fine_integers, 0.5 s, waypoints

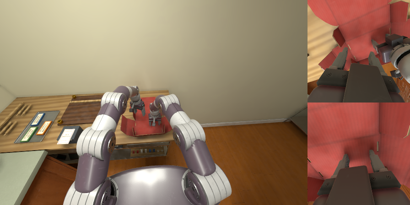R 527 -61 15, 1 0 -100, 1 -100 0, 64. L 565 54 132, -4 -10 -99, -51 -85 10, 66. Base. Camera 18 -6 842, 67 -6 -74, -9 -100 0
52678,-6053,1478,-31412,-171,-80,6365,56510,5353,13163,29292,-8069,-154,6581,0,0,0

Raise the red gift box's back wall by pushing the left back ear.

52535,-6151,203,-31410,-191,-48,6478,60973,9382,5868,24863,-19301,179,9400,-1,-4,-2
